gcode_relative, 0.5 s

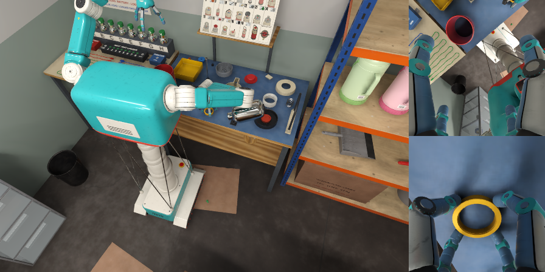R 350 -248 773, 1 -1 -100, 45 -90 1, 59, tips 0 -36 123, 36 0 123, 0 37 123, -36 0 123. L 377 33 1341, -1 0 -100, 0 -100 0, 126, tips 0 73 123, 73 0 123, 0 -73 123, -73 0 123. Base. Camera -633 -616 2019, 52 22 -82, 30 -95 -6

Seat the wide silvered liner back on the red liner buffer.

T1 G91 G1 X0.0 Y0.0 Z0.0 A0.0 B0.0 C0.0 S70.6
T1 M100 (thumb) 0.0 -6.5 -0.4
T1 M100 (index) 7.7 0.0 0.1
T1 M100 (middle) 0.0 6.5 0.3
T1 M100 (ring) -6.0 0.0 0.1
